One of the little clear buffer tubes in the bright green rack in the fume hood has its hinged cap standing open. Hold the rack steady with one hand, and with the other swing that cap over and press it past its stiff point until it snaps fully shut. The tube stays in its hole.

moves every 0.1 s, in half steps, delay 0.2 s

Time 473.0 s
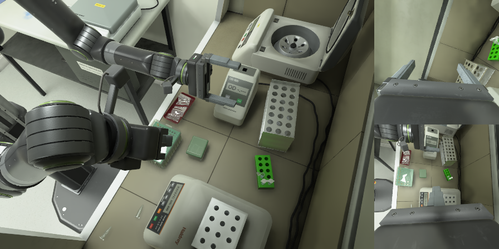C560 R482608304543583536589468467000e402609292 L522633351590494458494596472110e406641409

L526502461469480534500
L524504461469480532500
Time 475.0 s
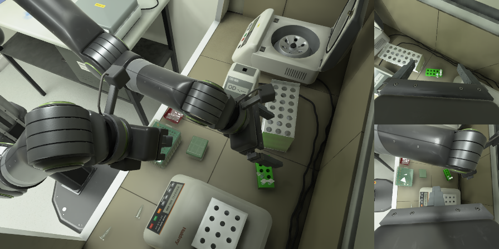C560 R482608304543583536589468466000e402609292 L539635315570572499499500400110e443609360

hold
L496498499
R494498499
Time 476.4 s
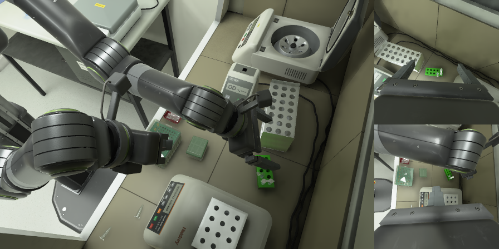C560 R482613303543583536589468467000e402613292 L538640315570572499498500400110e442613360

R496540501e501536494 L494538501e506530497
R496532501e505532493 L496530501500500500500e508528497
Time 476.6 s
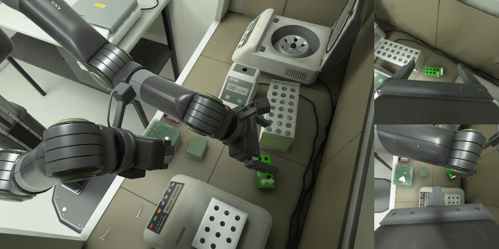C560 R482619303543583536589469466000e402618293 L538646315570572499498500400110e442617360

R496534501e505534493 L496532501e508528497
R496538501e503536493 L496536501e508530497
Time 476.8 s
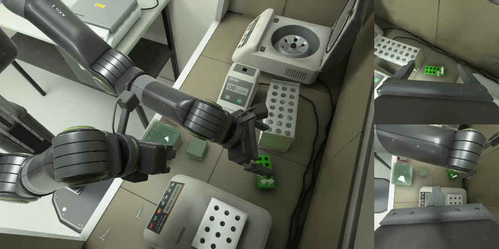C560 R482624303543583536589469466000e402623293 L538651315570572499498500400110e442622360

R496540501e503536493 L496540501e506532497
R496536501e505534493 L496536501e506530497
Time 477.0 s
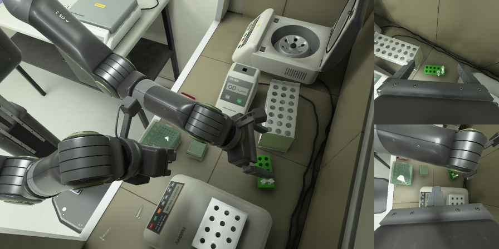C560 R482628304543583536589468467000e402627293 L538655315570572499498500400110e442626360

R496534501e505534493 L496534501e506530497
R498536500e505534491 L496534501e508530497
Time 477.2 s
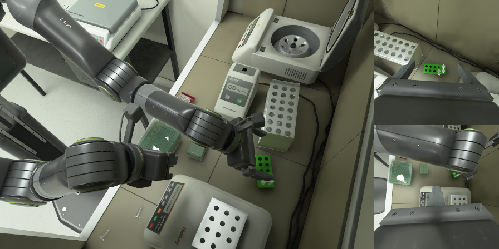C560 R482632304543583536589469467000e402631293 L538659315570572499498500400110e442630360

R498538500e503536493 L496538501e506532497
R496538499e503536493 L498538500e506530497
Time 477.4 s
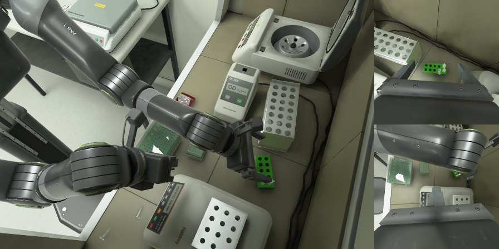C560 R482636304543583536589469467000e402636293 L538664315570572499498500400110e442635360

R496536499e503536493 L498536500e506530497
R496536501e503534493 L496534501e506530497
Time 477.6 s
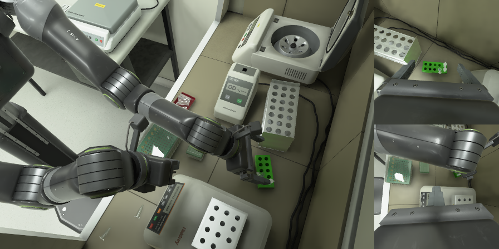C560 R482641304543583536589468467000e402640293 L538668315570572499498500400110e442639360

R496534501e503534493 L496532501e506530497
R496528501e507530491 L496526501e508530497
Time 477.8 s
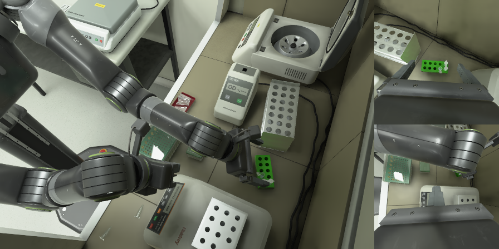C560 R482645303543583536589468467000e402645293 L538672315570572499498500400110e442643360

R498516500e508520490 L496514501e508520497
hold
